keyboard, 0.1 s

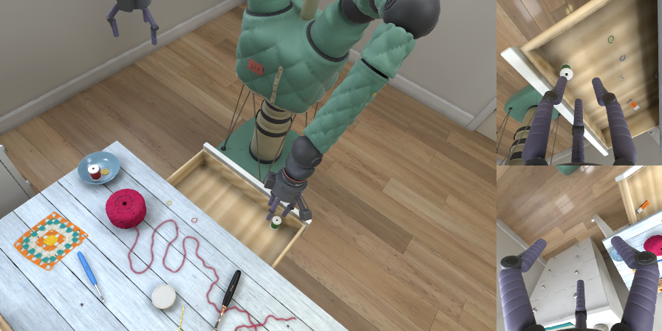R -215 570 806, 0 100 0, 78 0 -62, 102. L 193 852 454, -12 98 -14, -62 -19 -76, 46. Camera 956, 11 81 58, 99 -13 0

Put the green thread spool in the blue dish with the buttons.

L> d1
